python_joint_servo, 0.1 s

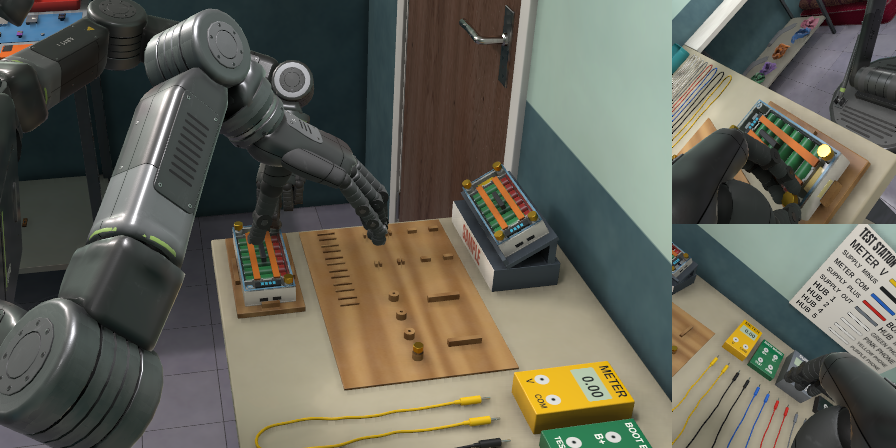R joints 125 56 -75 114 -91 99 -123, 435 -228 357, 0 0 -100, 100 0 0, 96, tips 15 -12 123, 21 106 124, 4 106 125, -13 107 122, -28 104 102. L joints 103 59 -110 82 134 -77 -98, 457 310 51, 0 -1 -100, 35 94 -1, 5, tips 15 -38 123, 24 -58 125, 6 -58 124, -10 -43 56, -22 -42 51. Torso joints 217. Base. Camera 300 -1028 856, 16 84 -52, 98 -19 0
right.servo_j([2.188, 0.979, -1.310, 1.992, -1.590, 1.730, -2.141])
right.gripper.move(0.096)
right.move_thumb(0.015, -0.012, 0.123)
right.move_index(0.021, 0.106, 0.124)
right.move_middle(0.004, 0.106, 0.125)
right.move_ring(-0.013, 0.107, 0.122)
right.move_little(-0.028, 0.104, 0.102)
left.servo_j([1.792, 1.033, -1.925, 1.437, 2.331, -1.352, -1.713])
left.gripper.move(0.005)
left.move_thumb(0.015, -0.038, 0.123)
left.move_index(0.024, -0.058, 0.125)
left.move_middle(0.006, -0.058, 0.124)
left.move_ring(-0.010, -0.043, 0.056)
left.move_little(-0.022, -0.042, 0.051)
torso.move(0.217)
base.move(0.000, 0.000, 0.000)

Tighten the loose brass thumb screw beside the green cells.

right.servo_j([2.188, 0.979, -1.310, 1.993, -1.589, 1.730, -2.141])
left.servo_j([1.777, 0.863, -1.929, 1.294, 2.272, -1.642, -2.127])
left.gripper.move(0.000)
left.move_thumb(0.015, -0.054, 0.117)
left.move_index(0.022, -0.049, 0.122)
left.move_middle(0.006, -0.051, 0.121)
left.move_ring(-0.010, -0.044, 0.056)
left.move_little(-0.021, -0.041, 0.052)
